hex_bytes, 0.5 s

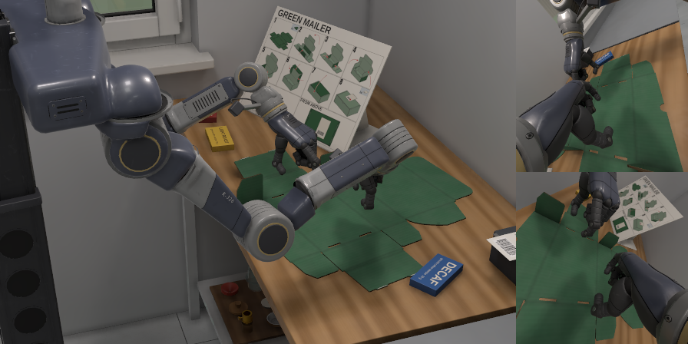R 214 891 1436, -1 100 7, -20 -7 98, 27, tips 16 17 106, 16 76 107, 6 43 74, -10 40 66, -21 39 59. L 82 873 1506, 7 99 -14, -82 14 56, 40, tips 15 -9 115, 15 -84 117, 6 -44 74, -10 -40 66, -21 -39 60. Base. Camera 1769, 0 50 87, 100 0 0

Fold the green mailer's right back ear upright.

46E58E82A6EC732BF3B7E80080080080080080080080080080080080080080080073B5CE92D62A782C88959800800800800800800800800800800800800800800800800800800
